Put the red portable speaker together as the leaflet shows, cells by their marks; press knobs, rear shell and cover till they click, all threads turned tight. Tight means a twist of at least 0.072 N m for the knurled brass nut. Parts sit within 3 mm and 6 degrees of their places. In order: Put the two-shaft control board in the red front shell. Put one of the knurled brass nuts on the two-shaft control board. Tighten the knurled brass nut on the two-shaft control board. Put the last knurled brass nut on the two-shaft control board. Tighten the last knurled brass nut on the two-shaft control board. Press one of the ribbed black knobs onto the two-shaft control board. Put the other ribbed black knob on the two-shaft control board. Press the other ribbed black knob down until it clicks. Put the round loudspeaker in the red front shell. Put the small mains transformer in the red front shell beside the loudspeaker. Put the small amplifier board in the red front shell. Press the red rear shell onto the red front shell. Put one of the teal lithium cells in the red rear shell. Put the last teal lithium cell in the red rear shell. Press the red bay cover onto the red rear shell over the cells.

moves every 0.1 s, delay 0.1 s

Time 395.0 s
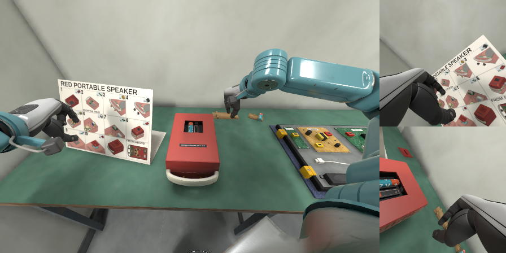C544 R539575355511599503476499597006t515532624i515561625m506543574e610536310 L419560317488591540526542413023t515480624i515427625m506457574e380555231 E471543

R520504506500519504500
R521504506500518503500
R520504506500518503500
R519504506500517504500
R512503504500511502500
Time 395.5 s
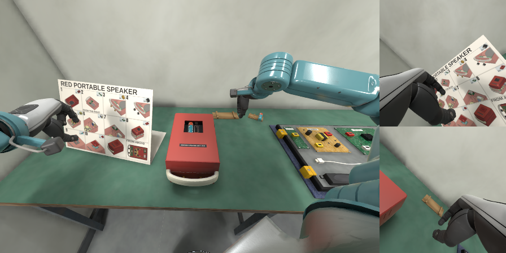C544 R550577358503600500513500599006t515532624i515561625m506543574e613538306 L419560317488591540526542413023t515480624i515427625m506457574e380555231 E471543

hold
hold
R499500500500500500500
hold
R501500500500501501500
R508502502501507502500
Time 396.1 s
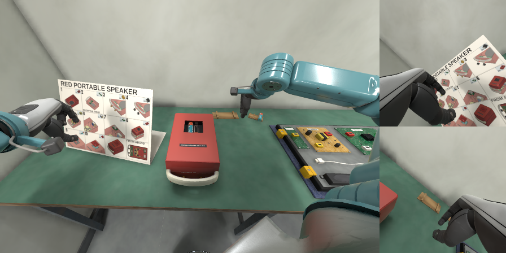C544 R551578359503600500517500599006t515532624i515561625m506543574e613538306 L419560317488591540526542413023t515480624i515427625m506457574e380555231 E471543

R516504505501514503500
R520505506501518503500
R521504507501519504500
R520504507502519504500
R520505507502519503500
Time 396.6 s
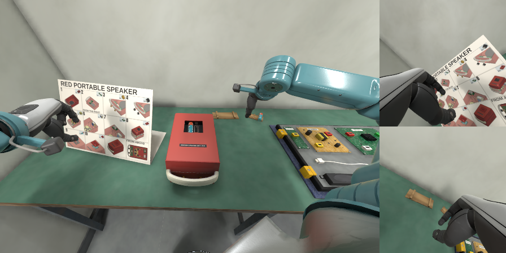C544 R559579361498600501540500592006t515532624i515561625m506543574e615538304 L419560317488591540526542413023t515480624i515427625m506457574e380555231 E471543

R519505507502518503500
R519505507503518503500
R519505507503518503500
R519506508503519503500
R518506508503519502500
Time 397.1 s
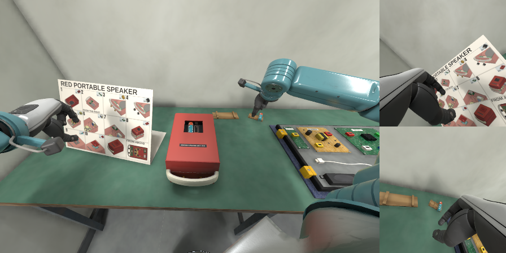C544 R569582365493599507569500573006t515532624i515561625m506543574e616539302 L419560317488591540526542413023t515480624i515427625m506457574e380555231 E471543

R517506509503518502500
R517506509503518502500
R517506509504518502500
R516506510504518501500
R516507511504519501500
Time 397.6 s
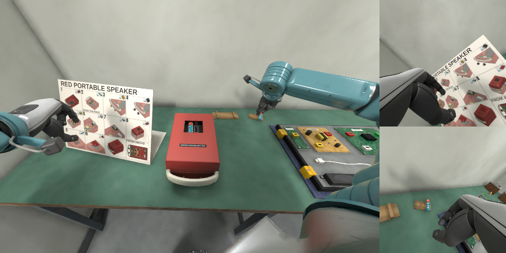C544 R578585370492598516589500545006t515532624i515561625m506543574e615539303 L419560317488591540526542413023t515480624i515427625m506457574e380555231 E471543

R515507512504519501500
R515507512504518501500
R514507512504518501500e492497511
R513507512504518500500e491496512
R512507513504518500500
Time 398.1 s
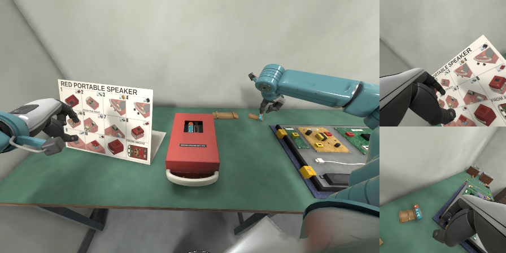C544 R587589377497597525599500512006t515532624i515561625m506543574e611539308 L419560317488591540526542413023t515480624i515427625m506457574e380555231 E471543

R512508514504519500500
R510509515504519499500
R509509515504518499500
R507510515504518499500
R505511515504518499500
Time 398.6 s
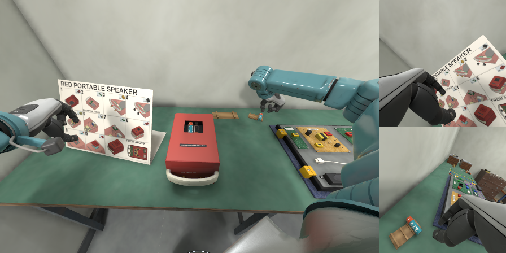C544 R594594386508595531597500474006t515532624i515561625m506543574e602539318 L419560317488591540526542413023t515480624i515427625m506457574e380555231 E471543

R504514514503515498500
R504516513503512498500
R504519510502508499500
R503520506e489504507
R501516504
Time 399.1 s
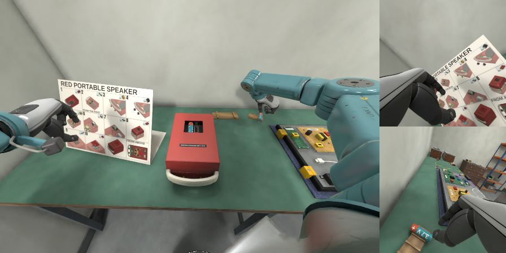C544 R596601392518593533589500454006t515532624i515561625m506543574e593542324 L419560317488591540526542413023t515480624i515427625m506457574e380555231 E471543

R501510502
R500505501500500500500
R500502500
hold
hold
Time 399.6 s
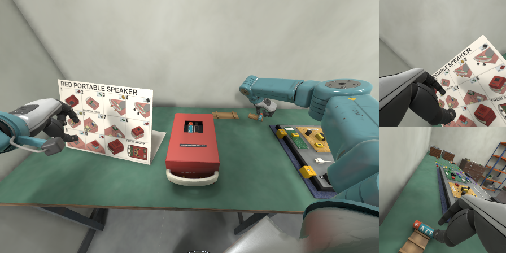C544 R596606393518593533588500453006t515532624i515561625m506543574e591543325 L419560317488591540526542413023t515480624i515427625m506457574e380555231 E471543

R501502503t500497500i500504500
R503505506t500493500i500507500
R505510510500501500500
R507513513
R507515512
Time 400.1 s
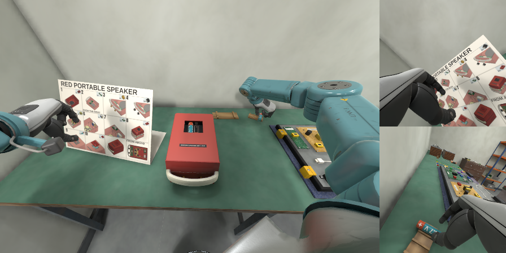C544 R598610397518593533588500452015t515526624i516568625m506543574e586546327 L419560317488591540526542413023t515480624i515427625m506457574e380555231 E471543

R505513510
R503509506
R501506502
hold
R500501500
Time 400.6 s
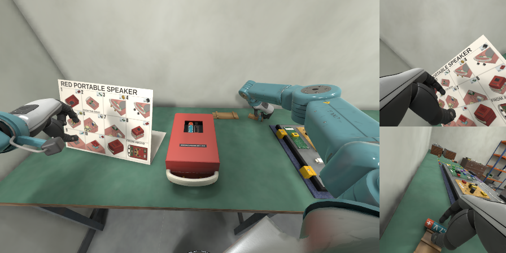C544 R600615400518593533588500452016t515525624i515568625m506543574e582548329 L419560317488591540526542413023t515480624i515427625m506457574e380555231 E471543

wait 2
Rt500502500i500498500
Rt500504500i500495500
hold
Rt500503500i500495500
Rt500503500i500495500
Ri500495500
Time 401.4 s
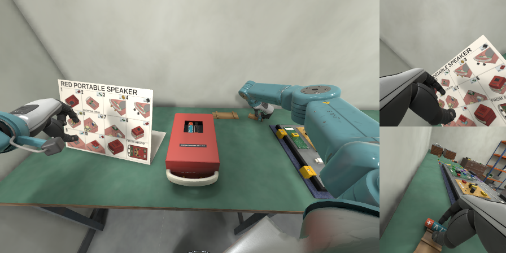C544 R600615400518593533588500452009t515529624i516563626m506543574e582549329 L419560317488591540526542413023t515480624i515427625m506457574e380555231 E471543

Rt500503501i501494500
Rt500499500i500497499
Rt500505499i501493498m500500499
Rt501511496i502489495m500500497
Rt501516495i502486495
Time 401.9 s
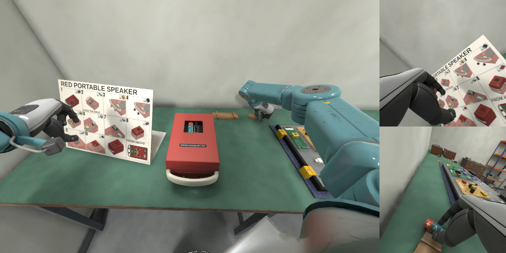C544 R600615400518593533588500452007t515529624i516559625m506543574e582549329 L419560317488591540526542413023t515480624i515427625m506457574e380555231 E471543

Rm500500497
Rt501510497i501491497m500500497
Rt501506499i501494499m500500497
Rm500500497
Rm500500497
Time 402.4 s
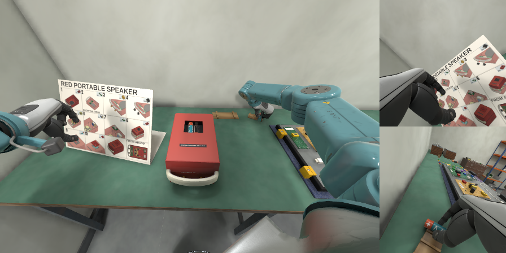C544 R600615400518593533588500452006t515531624i516558625m507544569e582549329 L419560317488591540526542413023t515480624i515427625m506457574e380555231 E471543

Rt501509498i501493498m500500497
Rt501508498i501494498m500500497
Rt501510497i501493497m500500497
Rt501511497i501492497
R500499500t501507498i501495498m500501498
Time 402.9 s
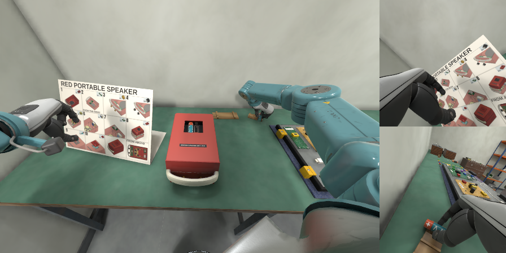C544 R600615400518593533588500453006t515531624i516559625m507544564e582549329 L419560317488591540526542413023t515480624i515427625m506457574e380555231 E471543

R500496500
R500490500m500501500
R500485500
R499480499500499500500
R497477498500496500500
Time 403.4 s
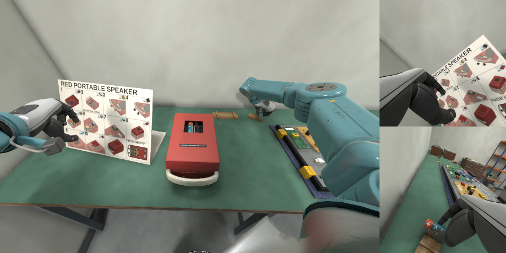C544 R600610400518593533588500453006t515531624i516559625m507545563e584547329 L419560317488591540526542413023t515480624i515427625m506457574e380555231 E471543

R493478496500491500500
R489482493500486500500
R486486491500483500500
R485487491500482500500t502508498i501492498
R484487491500481500500t502509497i501490497
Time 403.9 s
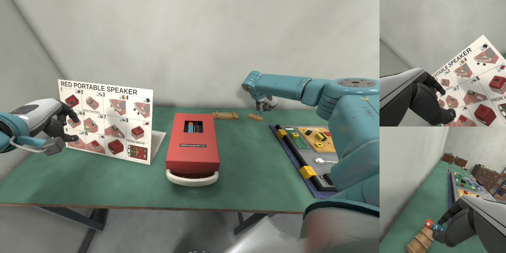C544 R594600397510593536596500473006t515531624i516559625m507545563e594541323 L419560317488591540526542413023t515480624i515427625m506457574e380555231 E471543

R484488491500481500500t501511497i501489497m500500499
R485488490500481500500t501513496i501488496
R485488490500481501500t501514496i502486495
R485488491500481501500t502515496
R484488491500481500500t502512496i502488496
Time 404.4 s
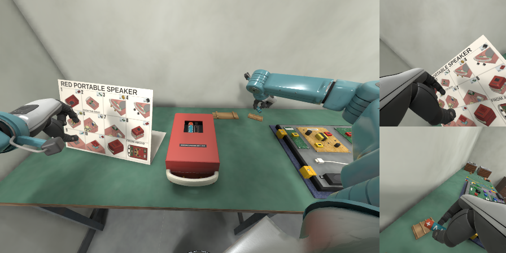C544 R585593391496593538599500512005t516532624i516559625m507545563e606540314 L419560317488591540526542413023t515480624i515427625m506457574e380555231 E471543

R484488491500481500500t501507498i501493498
R484488491500481500500t501506498i501494498
R485489491500481500500
R484489491500480500500i501494498m500500501
R483490492500480500500
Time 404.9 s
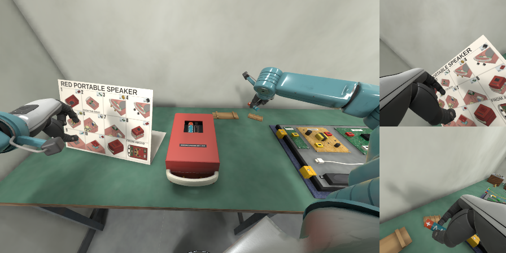C544 R576587386483593534589499546006t516531624i516559625m507545563e613540306 L419560317488591540526542413023t515480624i515427625m506457574e380555231 E471543

R483490492499481500500
R483490491499481501500
R482490491500481501500
R483490492500481500500
R483490492500481500500
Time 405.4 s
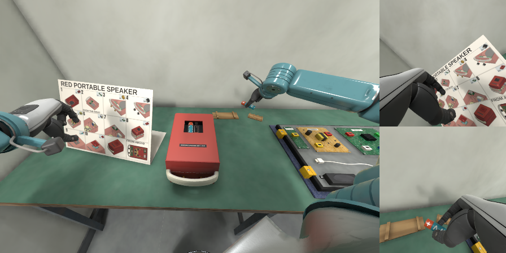C544 R567582382473593526570500572006t516531624i516559625m507545563e616540302 L419560317488591540526542413023t515480624i515427625m506457574e380555231 E471543

R482491492500481500500
R482491492500481500500
R482492492500481500500
R481493492500481501500e502503495
R481493492500481501500e501503497
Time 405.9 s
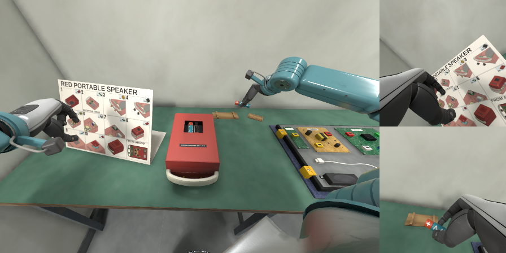C544 R556577376465593514537499593006t516531624i516559625m507545563e619540298 L419560317488591540526542413023t515480624i515427625m506457574e380555231 E471543

R482493493500481500500e501501498
R488495495500488500500
hold
R499500500
R500500500
R500499499500499500500
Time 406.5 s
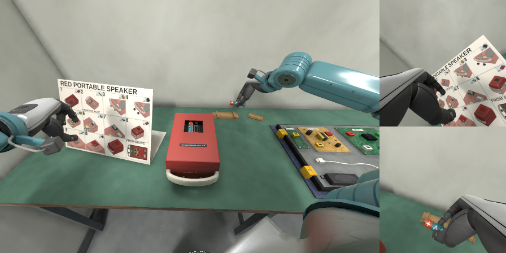C544 R551574374463593508520499598006t516531624i516559625m507545563e619540297 L419559317488591540526542413023t515480624i515427625m506457574e380555231 E471543

R493497497500492500500
R485495494500485500500
R481494493500482500500
R480494493500481500500
R479495493500480501500
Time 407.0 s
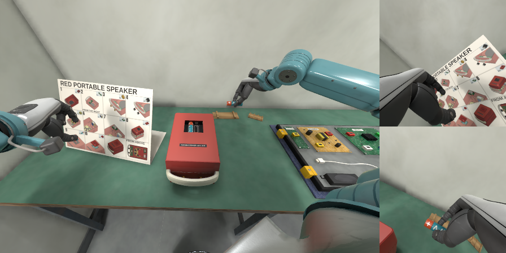C544 R545573371462593501502500600006t516531624i516559625m507545563e618539298 L419559317488591540526542413023t515480624i515427625m506457574e380555231 E471543

R479496493500481501500
R479496492500481500500
R479496492500481500500
R479497493500481500500
R479498493500481500500
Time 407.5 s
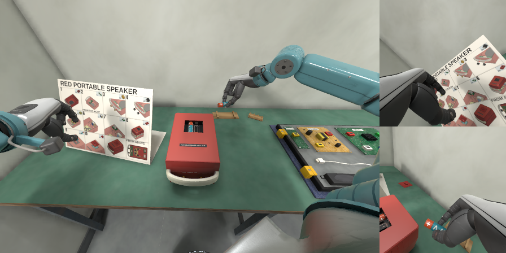C544 R534570367464593488467499594006t516531624i516559625m507545563e615538303 L419559317488591540526542413023t515480624i515427625m506457574e380555231 E471543

R478498493500480500500
R478498493500481500500
R479498492500481500500
R479499491500481500500
R479500491500481501500
